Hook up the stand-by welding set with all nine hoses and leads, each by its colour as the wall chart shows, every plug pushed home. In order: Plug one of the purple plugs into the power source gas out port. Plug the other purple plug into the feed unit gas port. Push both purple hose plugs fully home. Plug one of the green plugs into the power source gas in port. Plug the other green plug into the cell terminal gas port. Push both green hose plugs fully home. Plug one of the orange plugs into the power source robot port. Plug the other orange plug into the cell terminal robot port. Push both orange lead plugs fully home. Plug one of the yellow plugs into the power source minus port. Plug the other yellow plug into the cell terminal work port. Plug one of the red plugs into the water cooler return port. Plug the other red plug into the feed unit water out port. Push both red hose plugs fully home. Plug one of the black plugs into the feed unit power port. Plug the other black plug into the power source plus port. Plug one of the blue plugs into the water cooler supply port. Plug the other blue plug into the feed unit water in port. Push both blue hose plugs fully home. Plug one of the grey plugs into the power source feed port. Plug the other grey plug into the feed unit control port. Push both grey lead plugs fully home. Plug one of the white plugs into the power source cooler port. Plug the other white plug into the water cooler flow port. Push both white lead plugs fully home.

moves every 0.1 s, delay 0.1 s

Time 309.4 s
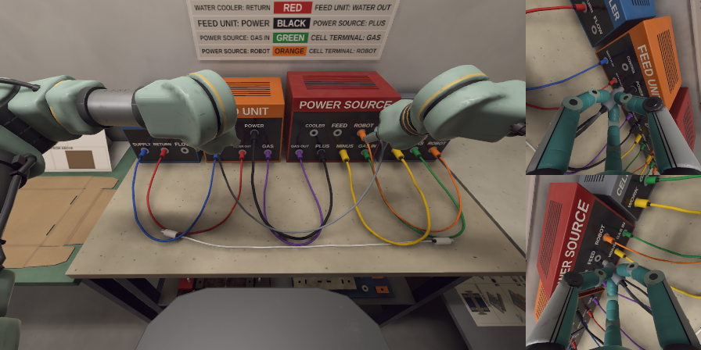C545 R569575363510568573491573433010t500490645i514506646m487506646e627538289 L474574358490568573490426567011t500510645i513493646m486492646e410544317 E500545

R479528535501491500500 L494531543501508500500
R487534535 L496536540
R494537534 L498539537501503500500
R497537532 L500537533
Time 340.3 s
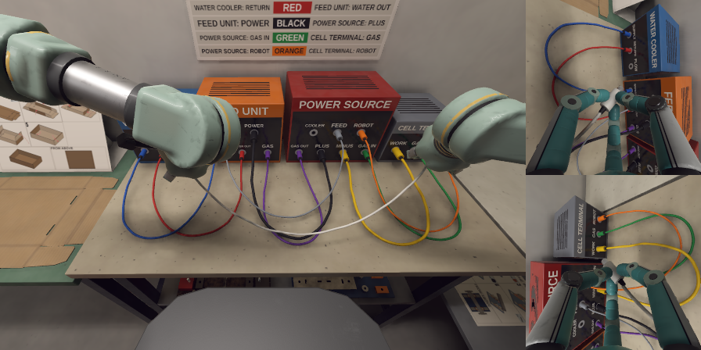C545 R591579348540568561462573443011t500490644i514506646m487505647e630536284 L456577342463570561463428559012t500512645i514493646m487494646e407522310 E500545

R431489521500475500500i486494493 L466492530501522500500
R430490519500475500500 L465493529501521501500
R430490519501476500500 L465494529502521501500
R432491519501476500500 L466495529501521501500
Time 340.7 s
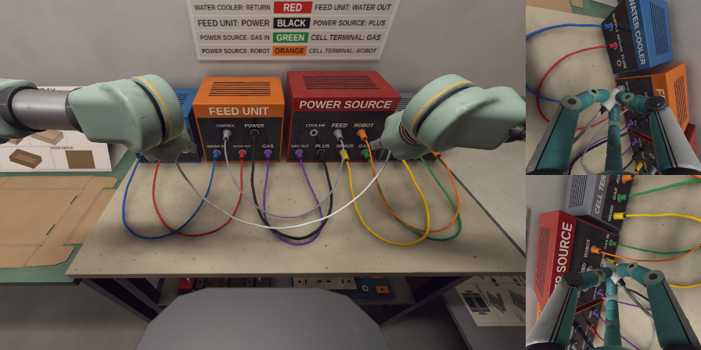C545 R573576355525568568476573436011t500490644i514506646m487505647e624535292 L448575351476570567476429566012t500512645i514493646m487494646e393538306 E500545

R437495519501478500500 L468499529501520501500
R444498520501480500500 L472504528501518501500
R454504521500484500500 L477512527502515501500
R463508522500487500500 L482520527502512500500
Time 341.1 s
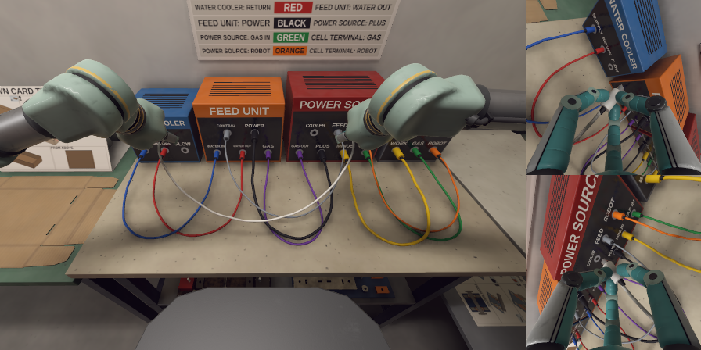C545 R550574362507568573494573432011t500490644i514505646m487505647e614537303 L438575361492570571492429569012t500512645i514493646m487494646e380558296 E500545

R474515523500490500500 L488529526502509500500
R483520523 L492537526501506500500
R491525524501496501500 L496543525
R496527524 L499547525
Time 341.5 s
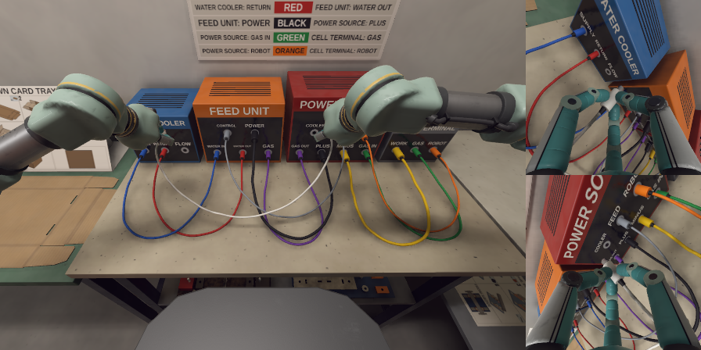C545 R542578368500568573500573432011t500490644i514505646m487505647e610541307 L434583369498569572498428569012t500512645i514493646m487494646e379566293 E500545

R499529525 L501550524e511538500
R500529524 L501551524
R501528523 L501549523
R500526521 L500544521
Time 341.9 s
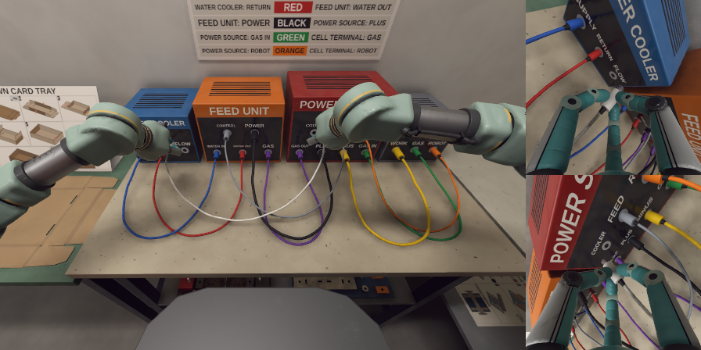C545 R541587376499568573501573432011t500490644i514505646m487505647e608549309 L434598377499569572499428569012t500512645i514493646m487494646e381577293 E500545

R500521518 L500538518
R500517515 L501531514
R501513511 L500523510
R501509507 L501516507
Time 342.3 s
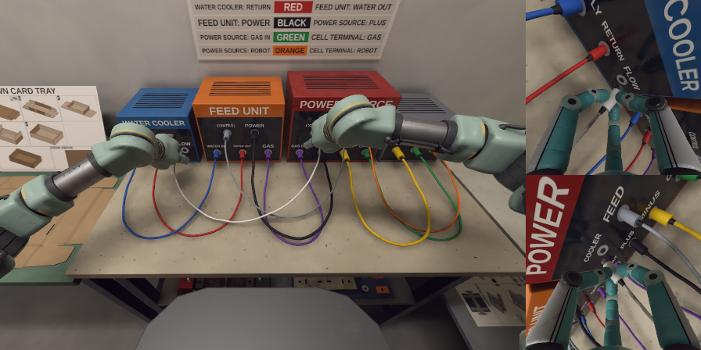C545 R541595383498568574501574432011t500490644i514505646m487505647e606555310 L434612384499569572499428569012t500512645i514493646m487494646e385585293 E500545

Rt500505498i486493492m513496493
L501503501
R500499500
hold
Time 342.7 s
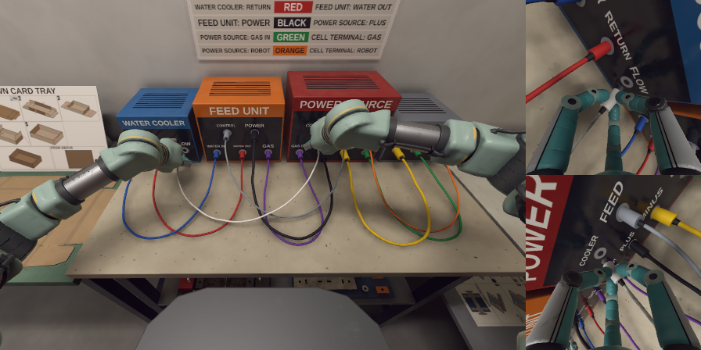C545 R541597385498568574501574432011t500489645i514505646m487505646e605556311 L434615385499569572499428569012t500512645i514493646m487494646e386586293 E500545

L500499499
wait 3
R501499498 L501498499
hold
L502497499
R501499499
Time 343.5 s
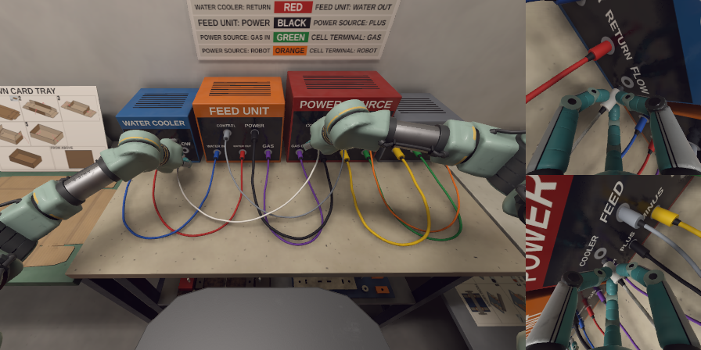C545 R541597385498568574501574432011t500489645i514505646m487505646e605557311 L434615385499569572499428569012t500512645i514493646m487494646e386586293 E500545

hold
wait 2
R501498501 L500499501500501500500
R502499504 L500499504
R502499507500499500500 L500499507501502500500
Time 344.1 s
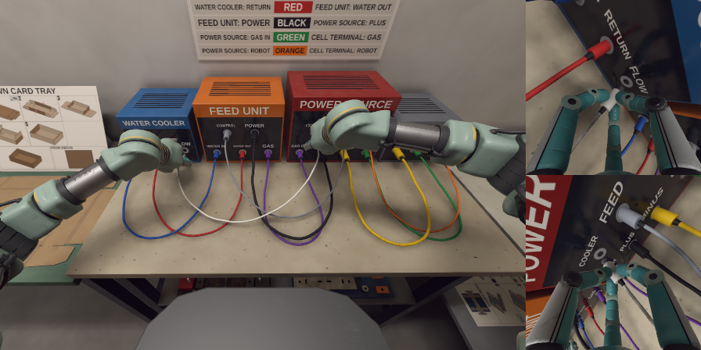C545 R541597385498568574501574432011t500489645i514505646m487505646e605557311 L434615386499569572499428569012t500512645i514493646m487494646e386586293 E500545

R502500509 L500499508
R502499508i485495492m513495494 L500499509
R501499508 L500498508
R501499507 L501498507
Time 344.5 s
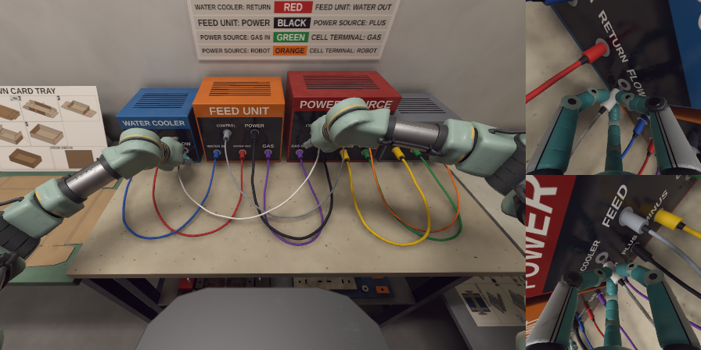C545 R542598388498568574501574432011t500489645i514505646m487505647e605557311 L434615388500568573500427568012t500512645i514493646m487494646e387586294 E500545

R500499506 L500498506
R500499505 L500498505
R501498504i486493492m514495493 L500498504
hold
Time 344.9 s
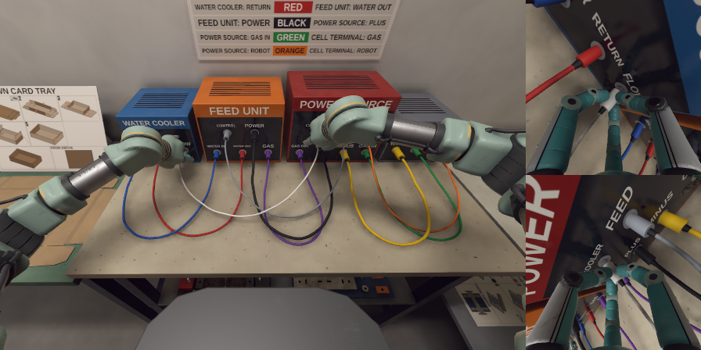C545 R542598390498568573502574432010t500490645i514506646m486505647e604557312 L434615390500568573500427568012t500512645i514493646m487494646e388586295 E500545

hold
R501499502 L500499502
hold
hold
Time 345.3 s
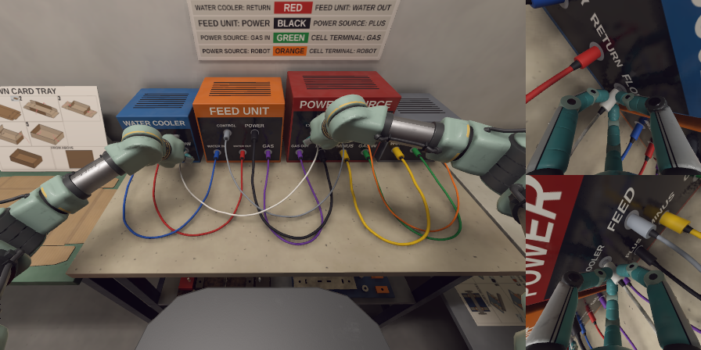C545 R542598391497568573502573432010t500490644i514506646m486506647e604557312 L434615391500569573500427569013t500512645i514492646m487493646e388586296 E500545

hold
L501498502
L501498503500499500500
L501498503499499500500
L501498504
hold
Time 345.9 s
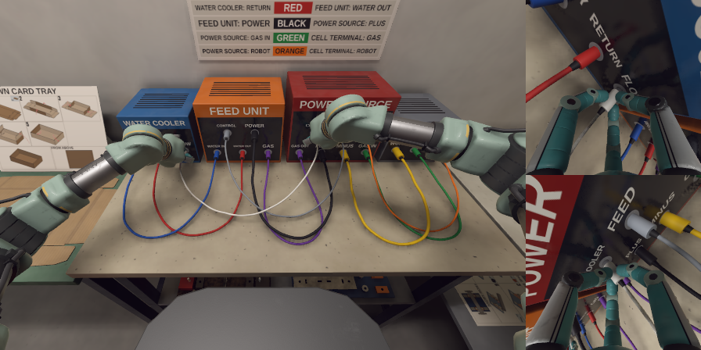C545 R542598391497568573502573432010t500490644i514506646m486506647e604557312 L434615392500569573500427569013t500512645i514492646m487493646e389586297 E500545

hold
L500499502
L500499502t500495497i488507494m512507494
hold
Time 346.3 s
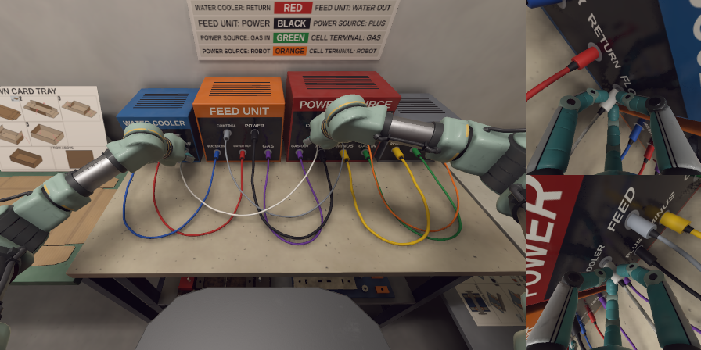C545 R542598391497568573502573432010t500490644i514506646m486506647e604557312 L434615392500569572500428569013t500512645i514491646m487492646e389586297 E500545

hold
R501499503t499508495i480490487m520491488 L500499504t500493496i481510489m519510488
R501499505t500509495i482491489m518491489 L500499506t500493496i483510490m518509489
R501499504t500503499i494497497m506497497 L500498504t500498499i494503497m506503497
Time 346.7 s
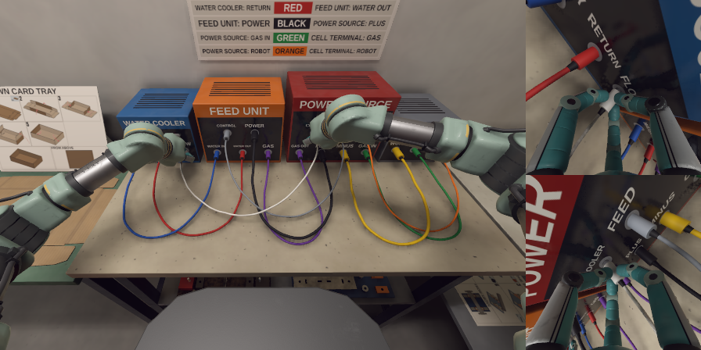C545 R542598391498568573502573432010t500491644i514506646m487506647e604557312 L434615392500569572500428569011t500510643i514492645m487494646e389586297 E500545

R501499501t500498500i501501500m499501500 L500499501t500502501i501499501m499499501
R501499499t500497501i502501500m498501500 L500499500t500504501i502499501m498499501
R501500497t500495501i503501500m497502500 L500500498501500500500t500505501i503498500m497498500
R502503493504501499500t500495501i503502500m497502500 L499502490504500500500t500505501i503498500
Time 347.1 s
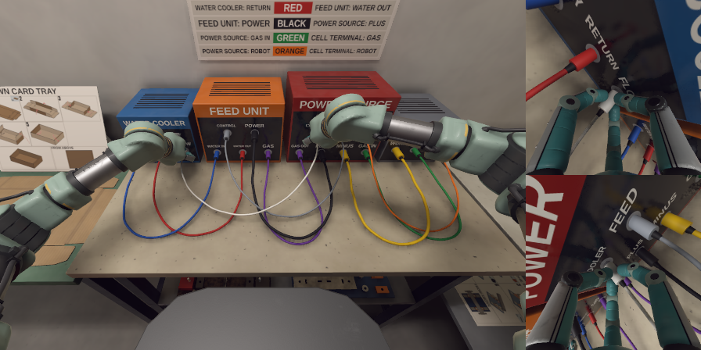C545 R542598392498568573502574432013t500490644i515507646m485507647e603557312 L434615393500569572500428569014t500510643i515491646m485493646e389586298 E500545

R503505487507501499500t500492501i505504500m496504499 L498505482508500500500t500503500
R503508482510502499500t500493501i502503500 L497507476512499500500t500503501m498498500
R502509481511502500500t500494502m499502500 L497508475513499500500
R501507486 L498507481510500500500t500502500
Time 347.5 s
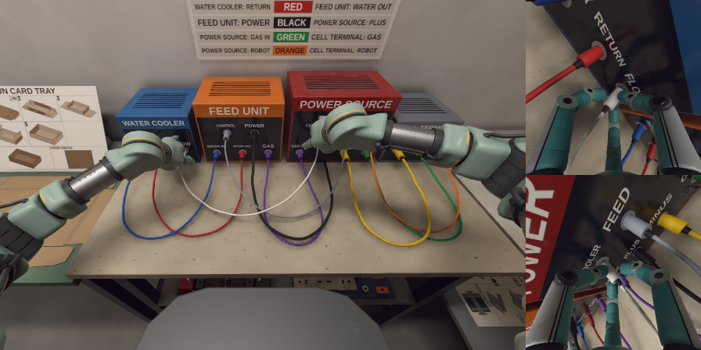C545 R542599389499564577502577436025t500482645i519510646m481510646e605559310 L434617389500565576499424565021t500516644i518489646m482491646e386588293 E500545

R501504492 Lt500501500i500501500
Rt500499500
R500500498501500500500t500501500i497499501m504498500 Lt500503501i497502500m503501500
Rm505498500 Lt500503501
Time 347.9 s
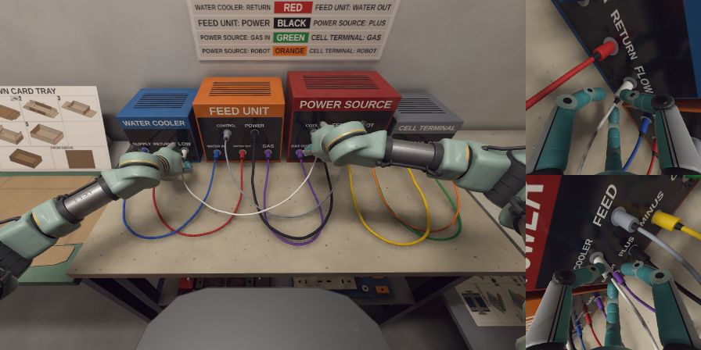C545 R543601386500558581501581442028t500478647i519510646m481510647e607563309 L433618385500558582499418558025t500520645i518490646m482490646e384592288 E500545

Ri496498500 Li496502500m504501500
Ri495497500m505497500 Li496502501m504502501
Ri495497500m505497500
Ri495497500m505497500 Li496502500m504502500
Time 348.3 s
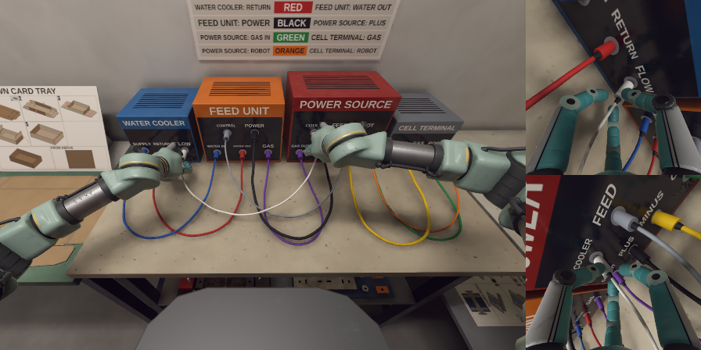C545 R543601386500558582501582442022t500478648i515509647m485508647e607563309 L433618385500558582499418558021t500522646i515492646m485491646e384592288 E500545

Rt500503499m503499499 Li495503500m505503500
Rt500509497i492496496m508496496 Lt500496498i493504496m506504496
Rt500510497i493496496 Lt500494498i493504496m507504496
hold
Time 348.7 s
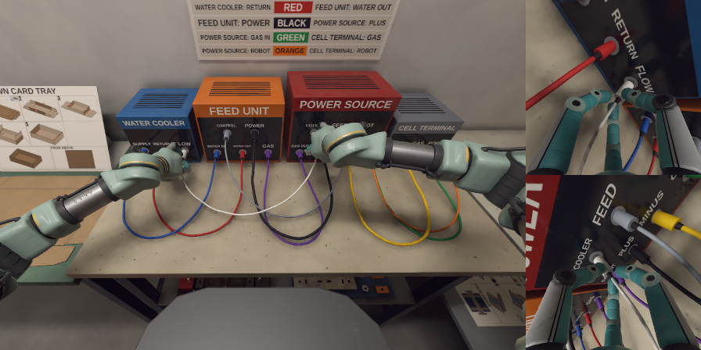C545 R543601386500558582501582442014t500479647i510506646m489506647e607563309 L433618385500558581499419558014t500522646i509495646m489494647e384592288 E500545

Rt500508497i497498498m508494496 L501498499
R501496499t500509496i496497497m509494495 L501496499t500495499i498501499m506504497
R501494499t500510496i494496497m510493494 L501493499t500494498i497502498m507505496
R501493500t500511495i493496496m511492493 L500493500t500493498i496502498m508506496
